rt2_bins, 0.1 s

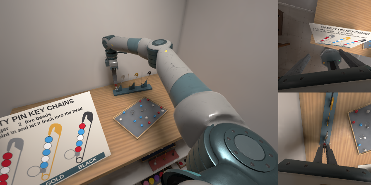R 744 -516 925, 0 0 -100, -86 52 0, 14. L 514 94 1172, 0 0 -100, 0 -100 0, 128. Base. Head -48 37. Camera 115 -66 1402, 54 -59 -60, -74 -67 0

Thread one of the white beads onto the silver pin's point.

0 127 128 128 128 128 128 213 128 128 128 128 128 128 0 128 128 128 128 128
